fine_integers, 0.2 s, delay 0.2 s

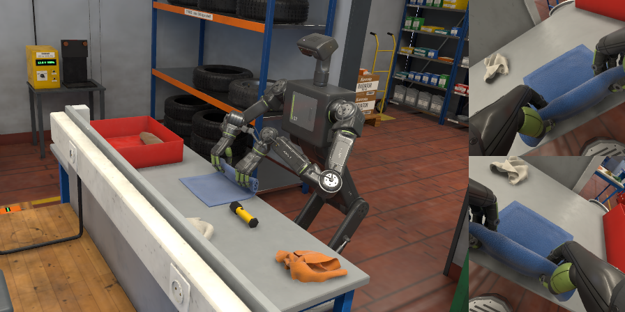R 432 -79 900, -19 17 -97, 98 -1 -20, 9, tips 15 35 124, 21 59 125, 4 59 125, -13 56 122, -28 57 109. L 431 71 904, -20 -18 -96, -98 0 21, 9, tips 15 -33 125, 20 -57 126, 4 -57 125, -13 -52 122, -27 -53 109. Base. Camera 1439 1481 1670, -52 -78 -36, -84 53 8
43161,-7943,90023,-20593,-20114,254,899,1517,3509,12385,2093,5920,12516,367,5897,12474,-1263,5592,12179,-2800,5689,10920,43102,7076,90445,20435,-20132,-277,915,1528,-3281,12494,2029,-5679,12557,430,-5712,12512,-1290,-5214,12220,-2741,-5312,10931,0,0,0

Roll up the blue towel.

45257,-7911,89552,-19449,-18564,2692,0,1715,5093,11891,2036,5015,12256,414,5358,12330,-1264,5344,12182,-2745,5537,10921,45272,7074,89957,19320,-18626,-2760,0,1631,-5238,11825,1991,-4620,12175,417,-5268,12341,-1275,-5120,12186,-2742,-5307,10932,7,2,0
